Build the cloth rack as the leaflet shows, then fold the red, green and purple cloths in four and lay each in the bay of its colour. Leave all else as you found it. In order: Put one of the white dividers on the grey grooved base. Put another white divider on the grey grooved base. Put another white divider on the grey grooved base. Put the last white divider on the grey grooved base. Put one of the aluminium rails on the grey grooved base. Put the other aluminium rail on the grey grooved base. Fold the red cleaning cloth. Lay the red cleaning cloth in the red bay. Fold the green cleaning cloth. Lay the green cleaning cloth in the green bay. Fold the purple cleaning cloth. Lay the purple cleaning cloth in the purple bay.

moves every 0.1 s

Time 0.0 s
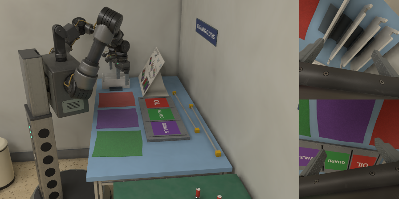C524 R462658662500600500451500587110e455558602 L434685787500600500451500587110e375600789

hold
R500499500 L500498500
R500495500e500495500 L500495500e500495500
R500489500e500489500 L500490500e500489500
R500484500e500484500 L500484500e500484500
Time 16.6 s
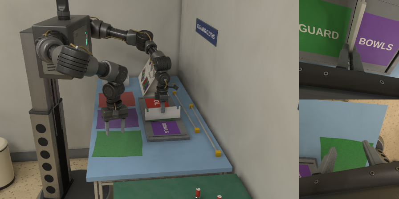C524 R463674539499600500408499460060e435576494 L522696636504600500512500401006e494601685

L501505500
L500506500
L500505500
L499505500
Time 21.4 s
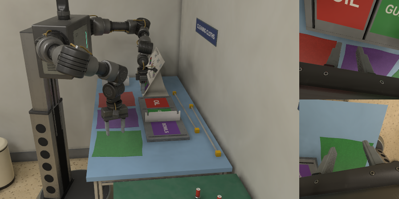C524 R463674539499600500408499460060e435576494 L490686692499600500512500401034e489592744

L470499551e472498550
L470499551
L470498551500501500500
L470498551
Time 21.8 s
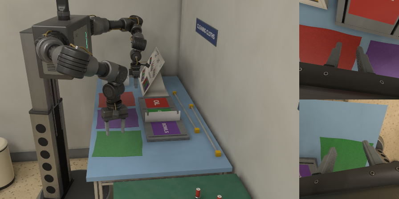C524 R463674539499600500408499460060e435576494 L478685713500600500512500401034e476591765

L469498551
L469498551
L470499550
L470499550
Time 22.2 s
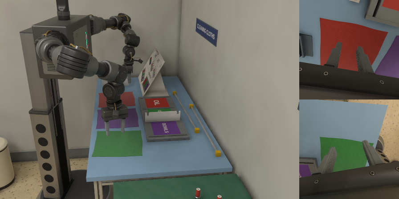C524 R463674539499600500408499460060e435576494 L465685734500600500511500401034e453590785

L470498551
L470498552
L470498551
L470498551
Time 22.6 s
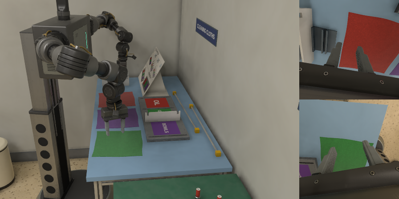C524 R463674539499600500408499460060e435576494 L453684756500600500512500401034e423589797

L470498550
L470499551
L470499550e438499497
L470498551
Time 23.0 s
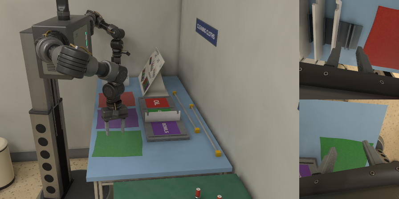C524 R463674539499600500408499460060e435576494 L441683777499600499512499401034e395587799

L476499540
L488499521
hold
hold
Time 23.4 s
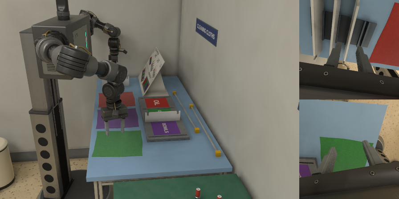C524 R463674539500600500408500460060e435576494 L437683785500600500511500401034e385586798

hold
L500518499
L500537499
L501548500
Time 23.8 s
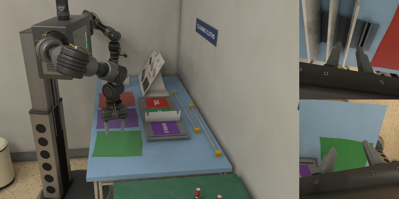C524 R463674539500600500408500460060e435576494 L437693784499600500511500401034e389587799

L502546501
L501530501
hold
L498500499
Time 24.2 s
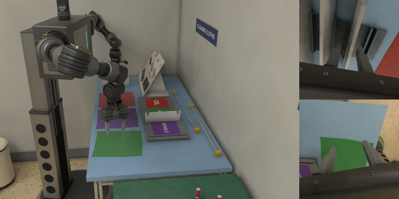C524 R464674539499600500408499460060e435576494 L437703785499600500511500401034e397589800

hold
hold
hold
hold
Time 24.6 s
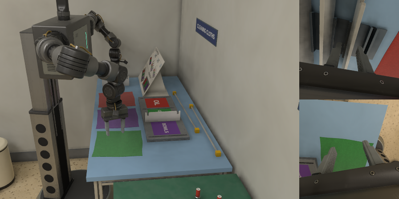C524 R463674539500600500408499460060e435576494 L437703785499600500511500401034e397589800

L501501501
hold
hold
hold
L500500500500500500467
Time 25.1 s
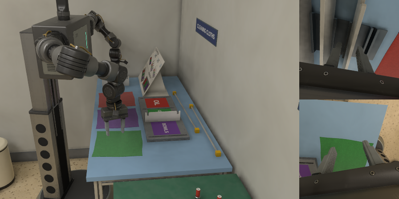C524 R463674539500600500408499460060e435576494 L437703785499600500511500401034e397589800

hold
hold
hold
hold
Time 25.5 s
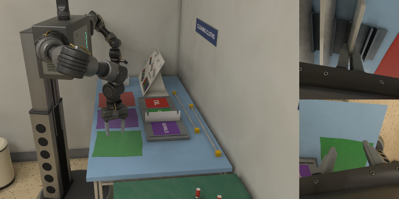C524 R463674539500600500408499460060e435576494 L437703785499600500511500401006e397589800

hold
L500498500
L500487500
L500475500
L499469499
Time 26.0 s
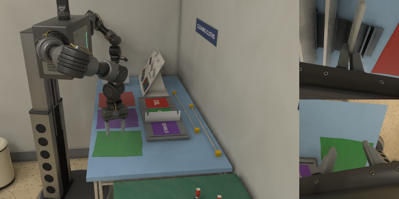C524 R463674539499600500408499460060e435576494 L437697785500600500512500401006e394588799

L501470496
L512479479
L523490461
L530496450500500500500
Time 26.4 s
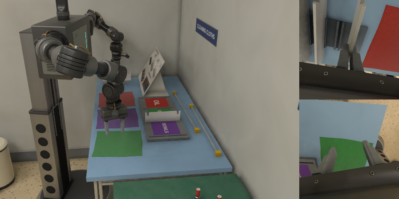C524 R463674539500600500408500460060e435576494 L443689774500600500512500401006e396587800

L531496448
L529495447
L528495448500500499500
L529496448
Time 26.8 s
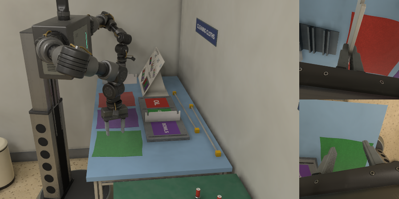C524 R463674539500600500408499460060e435576494 L455687753501600500512500401006e421589798

L530496449e573504479
L532497450
L533498451
L534500451
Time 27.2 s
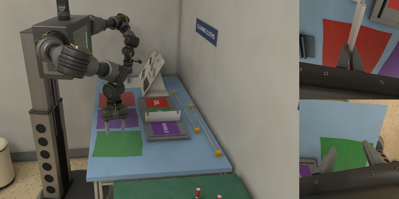C524 R463674539499600500408499460060e435576494 L468687732501600500512500401006e451591787

L535501452500500499500
L538503454
L539504456e545503457
L540506458e539502458
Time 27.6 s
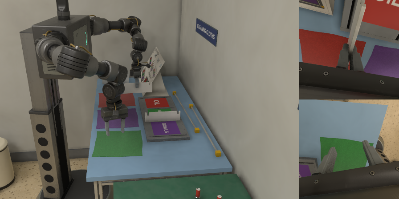C524 R463674539500600500408499460060e435576494 L483688713501600501512501401006e472593769

L542507459499500499500e534503457
L542508460e530504457
L542507460500500498500
L542508460
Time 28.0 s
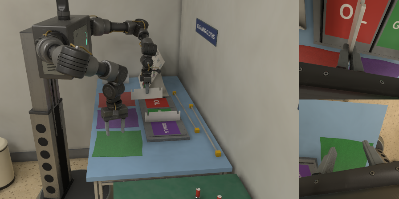C524 R463674539500600500408499460060e435576494 L501692696502600500512500401006e485594750

L542508460
L542508460
L540507463
L525504477
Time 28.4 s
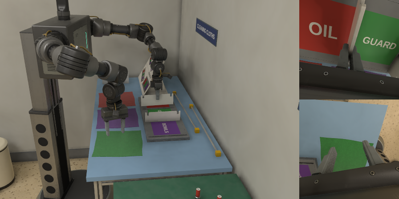C524 R463674539499600500408499460060e435576494 L517695680502600500512500401006e493598731

L509501492
hold
hold
hold
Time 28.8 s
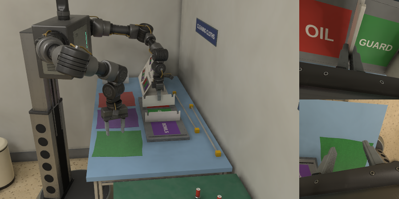C524 R463674539500600500408499460060e435576494 L518695679503600500512500401006e494598728

hold
L499500500
hold
hold
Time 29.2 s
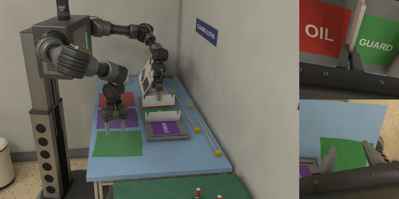C524 R463674539499600500408499460060e435576494 L518695679503600500512500401006e494598728

hold
L500501500
L500503499
L500504499
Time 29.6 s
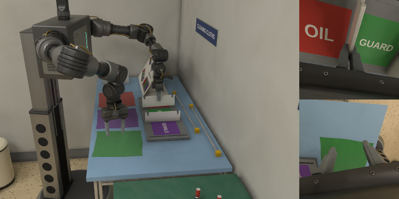C524 R463674539499600500408499460060e435576494 L518696679503600500512500401006e494598728

L500505500
L500505500
L500505500
L499505500
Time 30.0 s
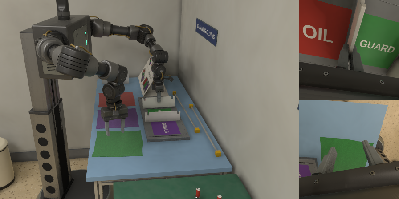C524 R463674539500600500408499460060e435576494 L518698679503600500512500401006e494600728

L498504500
L497503500
L495503500
L495504500
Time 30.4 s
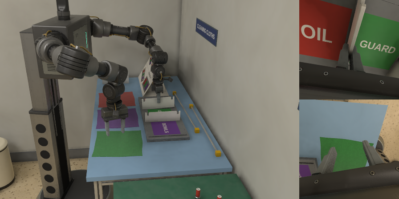C524 R463675539499600500408499460060e435576494 L517700679504600500512500401006e493601728

L495505500500501503500
L496506500500501504500
L497506500500500504500
L498506501500500503500
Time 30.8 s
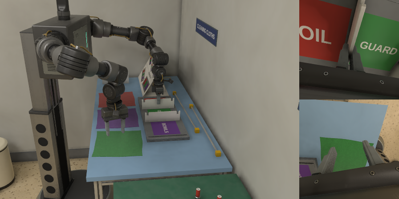C524 R463675539499600500408499460060e435576494 L517702679501600500512500401006e494602727

L498506501
L498506501
L498506500
L498505500
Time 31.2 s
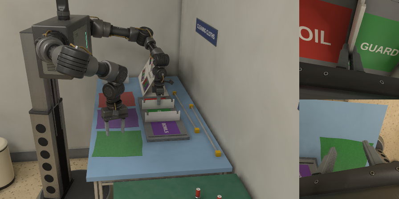C524 R463674539500600500408500460060e435576494 L517703679500600500512500401006e493603726

L500500500500500500500
L499500500
hold
hold
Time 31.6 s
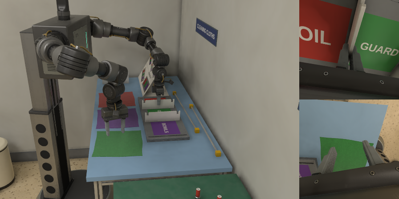C524 R463674539499600500408499460060e435576494 L517703679500600500512500401006e493603726

hold
hold
L498500500500500501528
hold
L497500500
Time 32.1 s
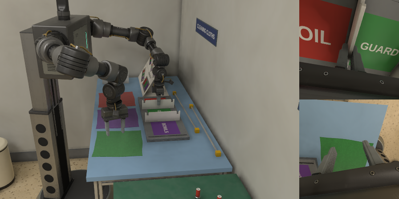C524 R463674539499600500408499460060e435576494 L517703679499600500512500401016e493603726

hold
hold
hold
hold
L500491501
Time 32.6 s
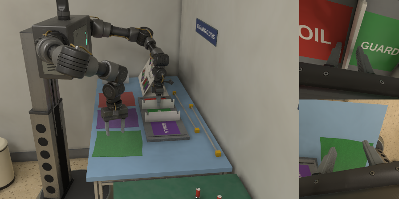C524 R463674539499600500408499460060e435576494 L516703679499600500512500401034e493603726

L500478501
L500468500
L500464500500501500500
L492473510
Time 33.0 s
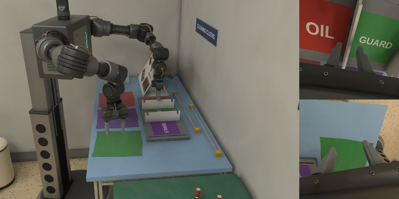C524 R463674539499600500408499460060e435576494 L516694679499600500512500401034e494596729

L479486528
L469496540
L466498545
L465498545
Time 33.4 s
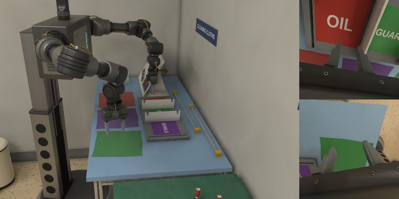C524 R463674539499600500408499460060e435576494 L506688693499600500511500401034e488594745

L466498543e475496544
L466498542e473494542
L467498542
L467498543
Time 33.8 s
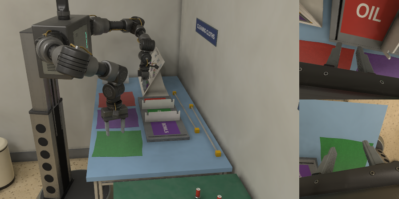C524 R463675539499600500408499460060e435576494 L492687711499600500511500401034e477592764

L466498544
L466498544
L466498543
L467498542
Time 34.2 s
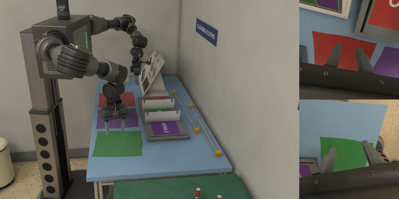C524 R463674539499600500408499460060e435576494 L479686729499600500511500401034e460591781

L467498542
L466498543
L466499543
L466498543
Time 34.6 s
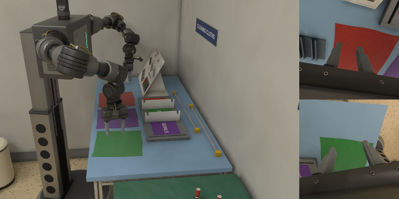C524 R463674539499600500408499460060e435576494 L465685747499600500511500401034e437590793

L466498543
L467498543
L467498543e435496508
L467498543
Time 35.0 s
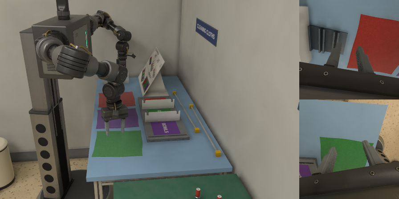C524 R463674539499600500408499460060e435576494 L451685765499600500511500401034e410588799

L466498543
L466498543
L466498543
L467498543e455497492
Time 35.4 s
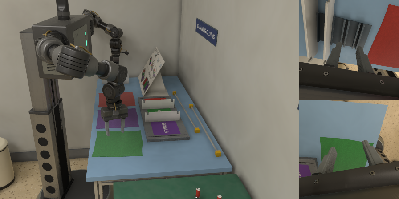C524 R463674539500600500408499460060e435576494 L438684783499600499511500401034e387586798

L466498543501500500500e458496491
L475498532e471499493
L488499516e487498497
L498500504
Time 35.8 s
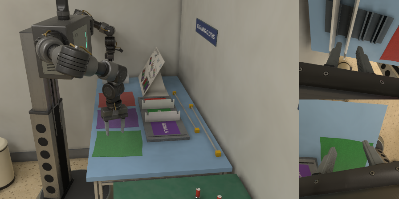C524 R463674539500600500408500460060e435576494 L428683796499600500511500401034e375585796

hold
hold
hold
L498503500
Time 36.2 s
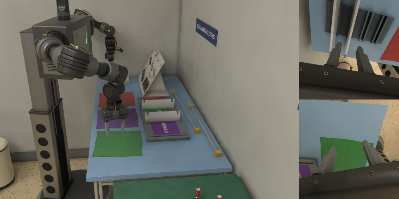C524 R463674539499600500408499460060e435576494 L428683796499600500511500401034e375585796

L493518499
L488535498
Re500501500 L490546498e507516502
L496546500e513519503
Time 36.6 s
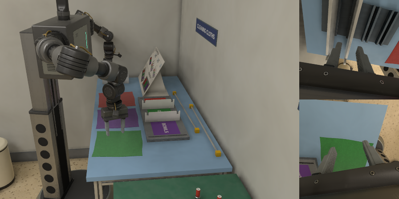C524 R463674539500600500408500460060e435576494 L424696796499600500511500401034e377588796

L500529500
hold
hold
hold
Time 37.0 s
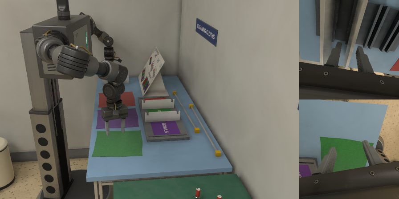C524 R463674539500600500408499460060e435576494 L424703796499600500511500401034e380591797

hold
hold
L500501501500500500467
hold
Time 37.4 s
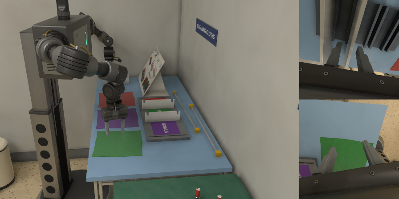C524 R463674539499600500408499460060e435576494 L424703796499600500511500401034e380591797

hold
hold
hold
hold
